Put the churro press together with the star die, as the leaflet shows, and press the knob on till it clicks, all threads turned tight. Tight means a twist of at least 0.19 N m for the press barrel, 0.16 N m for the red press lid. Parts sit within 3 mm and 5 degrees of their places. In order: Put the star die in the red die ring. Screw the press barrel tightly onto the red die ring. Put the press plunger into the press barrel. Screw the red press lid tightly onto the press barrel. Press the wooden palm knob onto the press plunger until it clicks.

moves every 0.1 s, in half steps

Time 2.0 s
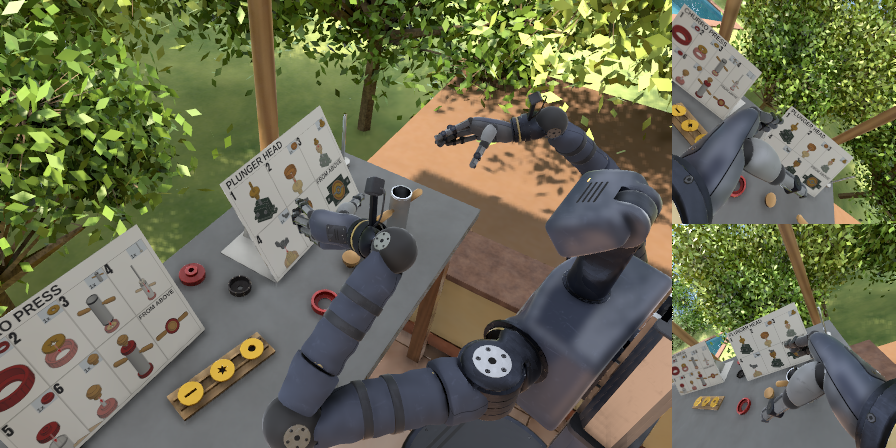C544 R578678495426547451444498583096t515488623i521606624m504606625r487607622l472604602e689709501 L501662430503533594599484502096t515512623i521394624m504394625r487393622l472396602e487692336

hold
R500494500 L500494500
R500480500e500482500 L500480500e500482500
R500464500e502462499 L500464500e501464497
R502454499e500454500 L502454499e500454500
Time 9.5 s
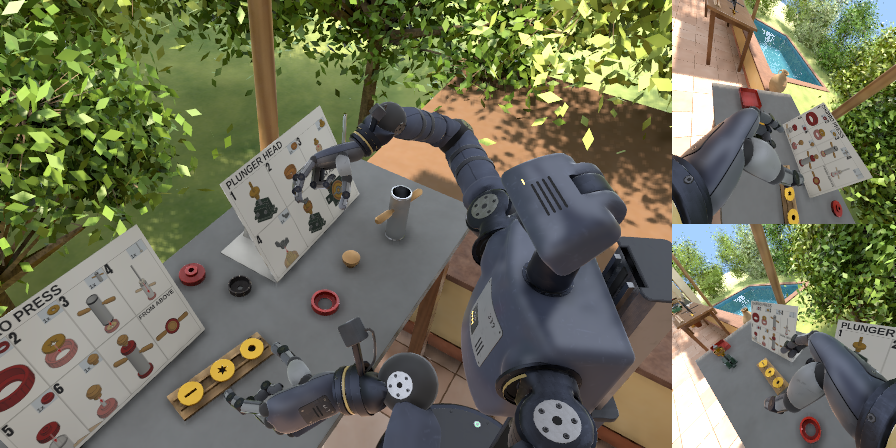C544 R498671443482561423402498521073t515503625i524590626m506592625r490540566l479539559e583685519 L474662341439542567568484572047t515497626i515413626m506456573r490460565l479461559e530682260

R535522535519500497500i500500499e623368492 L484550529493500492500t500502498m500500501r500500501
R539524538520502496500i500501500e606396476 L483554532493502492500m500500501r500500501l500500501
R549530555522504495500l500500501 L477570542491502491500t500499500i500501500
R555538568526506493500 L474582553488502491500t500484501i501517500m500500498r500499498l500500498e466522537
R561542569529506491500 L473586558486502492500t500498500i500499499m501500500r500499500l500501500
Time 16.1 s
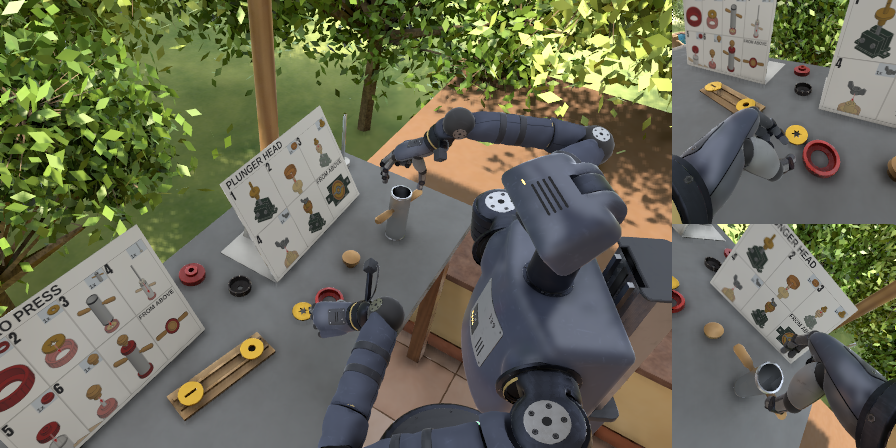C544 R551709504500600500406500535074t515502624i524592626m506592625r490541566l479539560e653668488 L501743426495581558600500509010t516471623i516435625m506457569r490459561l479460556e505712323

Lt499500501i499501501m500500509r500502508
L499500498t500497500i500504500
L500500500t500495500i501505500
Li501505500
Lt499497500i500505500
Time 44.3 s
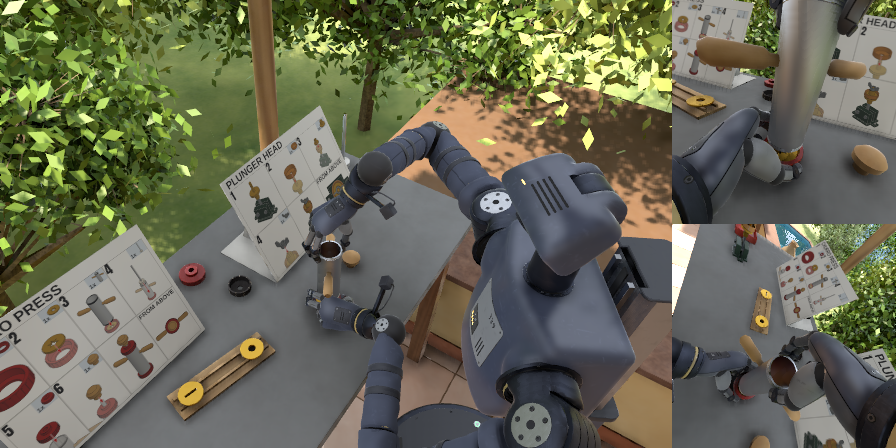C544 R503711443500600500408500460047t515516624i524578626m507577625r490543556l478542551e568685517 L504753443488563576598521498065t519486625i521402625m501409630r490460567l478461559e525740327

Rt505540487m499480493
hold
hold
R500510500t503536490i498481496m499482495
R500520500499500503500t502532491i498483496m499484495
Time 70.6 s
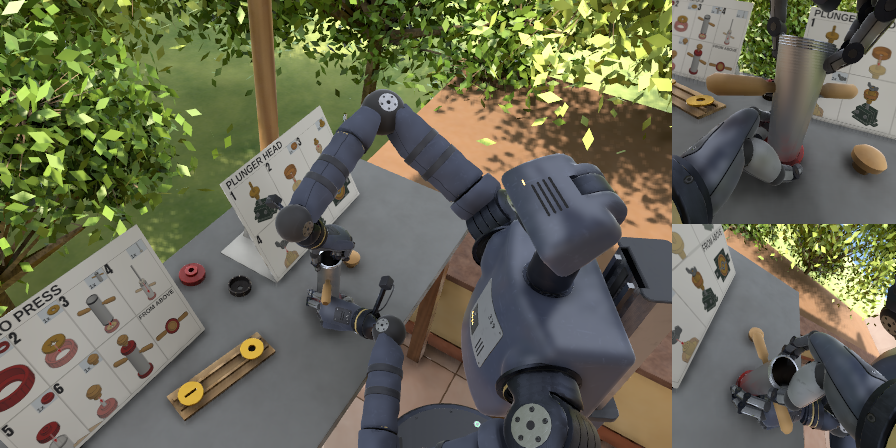C544 R503718443500600501584500555047t516515624i524577625m505577625r490542556l478542551e529644482 L504753443488563576598521498065t519486625i521402625m501410630r490460567l478461559e525740327

R501502502498590501500
R502502499499576498500t502540487r500501500
R502502499499558498500
R500502500500532500500
R500502500500510500500
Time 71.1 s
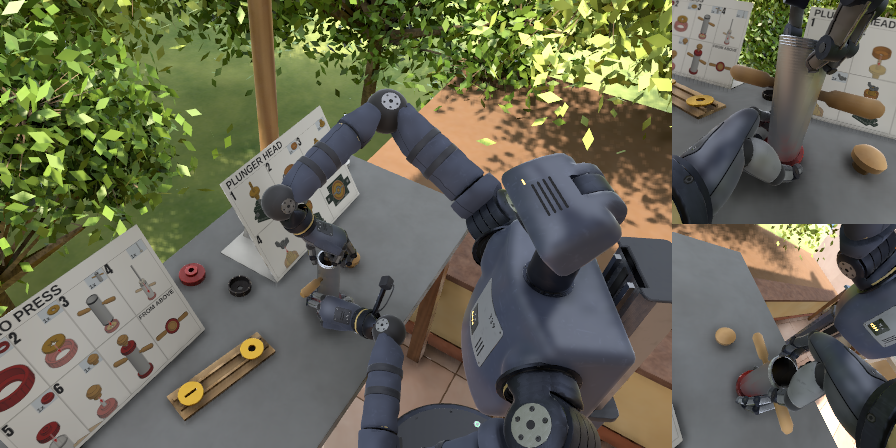C544 R503718443500600500600500504047t516515624i524577625m505577625r490543556l478542551e532647487 L504753443488563576598521498065t519486625i521402625m501410630r490460567l478461559e525740327

hold
hold
R502502499500518500500t501540487m501480494
R502502499500538500500
R500502500500554500500
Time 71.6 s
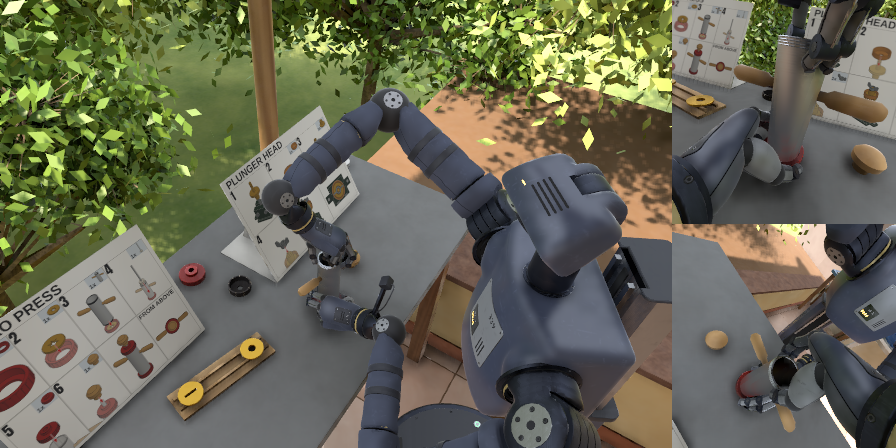C544 R503718443500600501599500484047t513515624i524576625m507578625r490543556l478542551e534647489 L504753443488563576598521498065t519486625i521402625m501410630r490460567l478461559e525740327

R500502500500566500500e528520539
R499502498498568501500
R500504500498564501500t507540488e537532546
R500504500500556500500
R497506499500548500500t511541487i497481496m498478493
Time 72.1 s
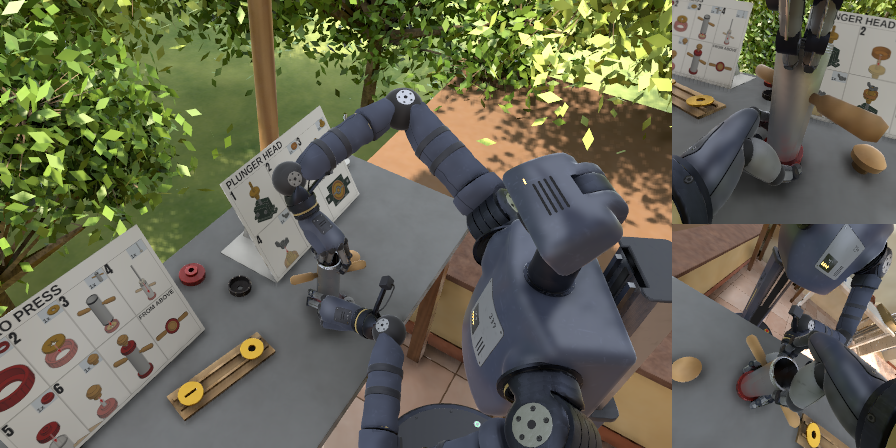C544 R503718443501600500573500432046t508515624i525575625m508578625r490543556l478542551e543653500 L504753443488563576598521498065t518486625i521402625m501410630r490460567l478461559e525740327

R496506497500542500500
R497504499500536500500t514541487
R496504502501528502500
R495504503501520502500t516541487e518514515
R495504503499512503500
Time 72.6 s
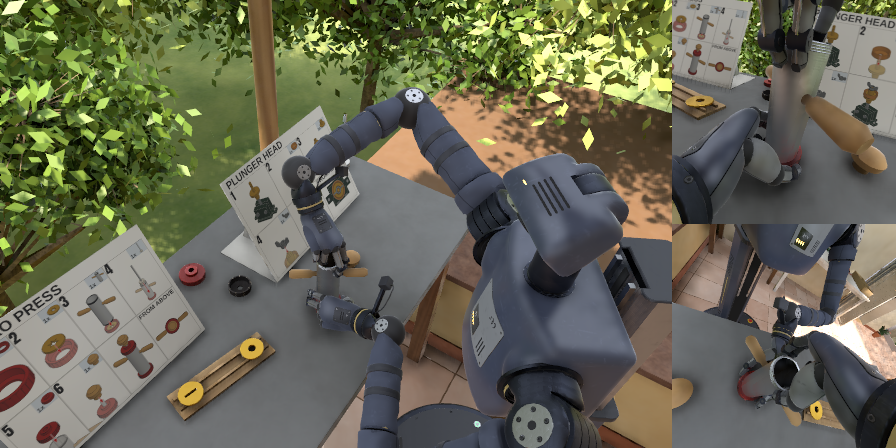C544 R503718442501600500554499416046t508516624i525575625m508579625r490543556l478542551e548655505 L504753443489564576598521497064t517486625i521402625m502410630r490459566l478461559e525740326

hold
R496504502501504502500t517541487m497477493
Lt501486498
Rt518541487
Rt513532492i497485497m499483495
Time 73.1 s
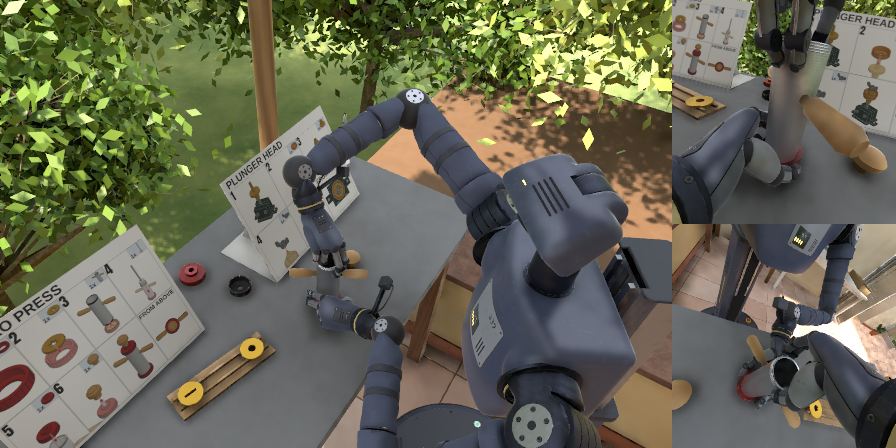C544 R503718442501600499553499415046t513515624i525575625m507578625r490543556l478542551e549656505 L504753443489564576598520497064t517486624i521402625m502411630r490459566l478461559e525740326

R496504505t504511499i499495499m500494499
Rt497499500i500501500m500501500
Rt498498500i500502500m500502500
Rt500497500i500503500m500503500
Rt500496499i500504500m500503500
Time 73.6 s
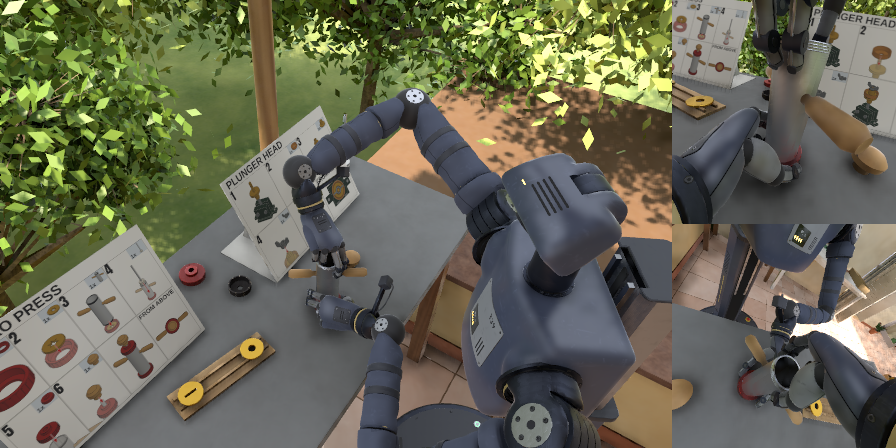C544 R503719443500600500552499415054t510512624i525579625m507583626r490543556l478542551e549656506 L504753443488564576598521498064t518485624i521402625m501410630r490460565l478461559e525740327

Rt502490500i499512500m500511500r500498503l500498503
Rt503492500i499511500m499509500r500497504l501497505
Rt504496501i499505500m499504500r500498506l500499503
Rt503500500m499497500l501499505
hold
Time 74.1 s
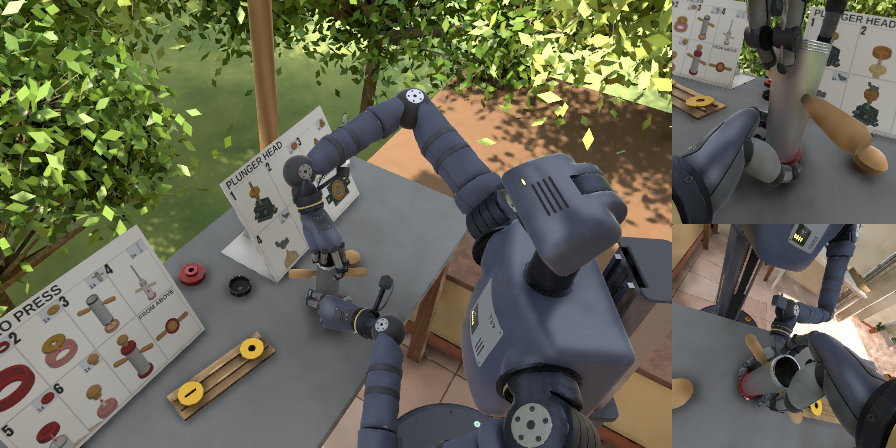C544 R503719443500600500552500415069t514505624i524589625m506589626r490540563l478539557e549656506 L504753443488564576598521498064t518485624i521402625m501410630r490460565l478461559e525740327

R500498500t501501500r500500502l501499504
R500496500r500500502
R500488500r500500502
R500478500r500500502
R499468498
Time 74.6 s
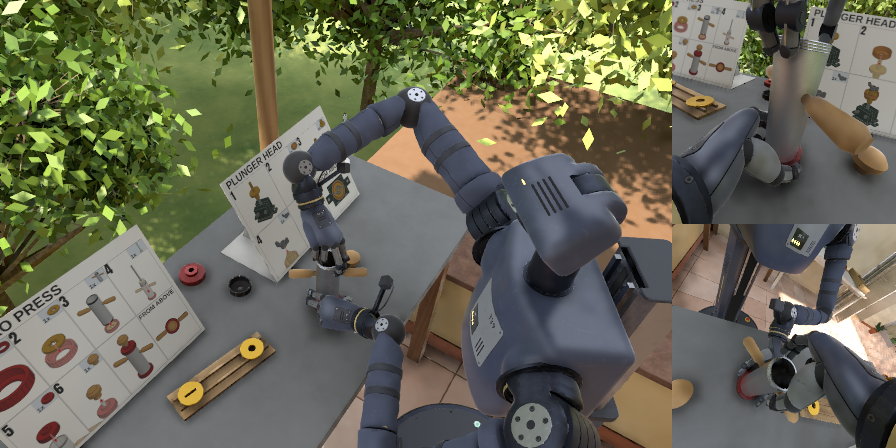C544 R503715443500600500552500415068t515505624i524589625m506588626r490540566l479539560e550655506 L504753443488564576598521498064t518485624i521402625m501410630r490460565l478461559e525740327

R500462500
R500468500
R500478500
R500488500
R499494498
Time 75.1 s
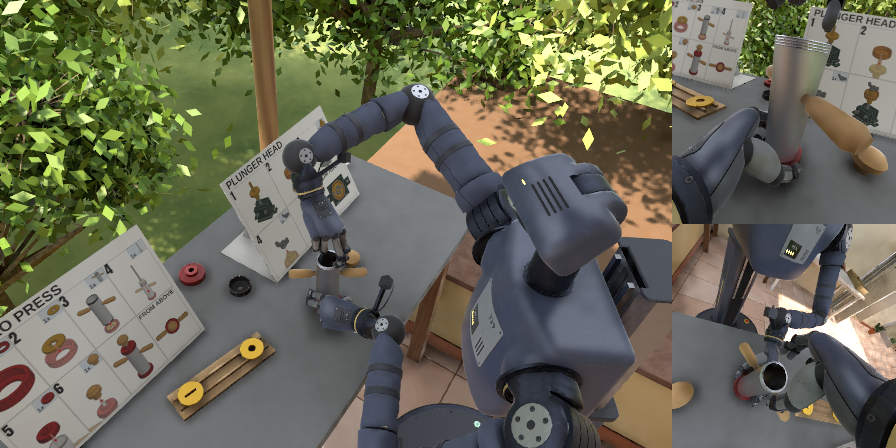C544 R503709443500600500552500415068t515505624i524589625m506588626r490540566l479539560e551653506 L504753443488564576598521498064t518485624i521402625m501410630r490460565l478461559e525740327

hold
hold
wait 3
R498500501500470500500t500509500i500492500m500492500
R500500500500440500500t500512500i500488500m500488500
R499500498502418499500t500512500i500488500m500488500e441488455
